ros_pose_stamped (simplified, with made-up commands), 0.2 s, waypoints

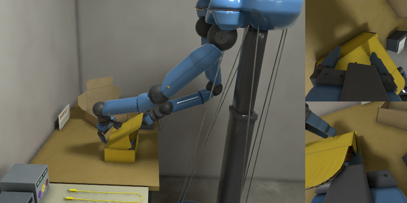R 451 -141 102, 82 0 -57, -2 -100 -3, 2. L 573 -37 101, -12 -50 -86, -52 -71 49, 94. Base. Camera 317 1309 798, 2 -94 -34, -100 -4 4
right_pose: {position: {x: 0.4514, y: -0.1415, z: 0.1021}, orientation: {x: -0.887, y: 0.016, z: -0.461, w: 0.010}}
right_gripper: {position: 0.0017}
left_pose: {position: {x: 0.5726, y: -0.0373, z: 0.1013}, orientation: {x: 0.923, y: -0.275, z: 0.015, w: 0.268}}
left_gripper: {position: 0.0937}
base: {forward: 0.0000, left: 0.0000, turn_left: 0.000}

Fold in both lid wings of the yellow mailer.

right_pose: {position: {x: 0.4515, y: -0.1416, z: 0.1016}, orientation: {x: -0.887, y: 0.016, z: -0.461, w: 0.009}}
right_gripper: {position: 0.0225}
left_pose: {position: {x: 0.5716, y: -0.0385, z: 0.0965}, orientation: {x: 0.925, y: -0.273, z: 0.017, w: 0.265}}
left_gripper: {position: 0.0940}
base: {forward: 0.0001, left: 0.0000, turn_left: 0.000}
